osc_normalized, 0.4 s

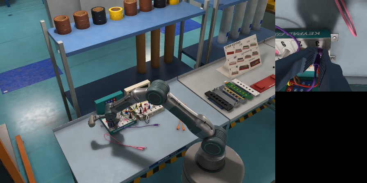R 656 320 67, 39 -10 -92, 36 93 5, 10. Base. Camera -483 817 1347, 65 -42 -63, -57 -82 -3

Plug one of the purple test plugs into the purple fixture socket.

[0.000, 0.002, -0.028, 0.000, 0.000, 0.000, 1.00, 0.000, 0.000, 0.000]
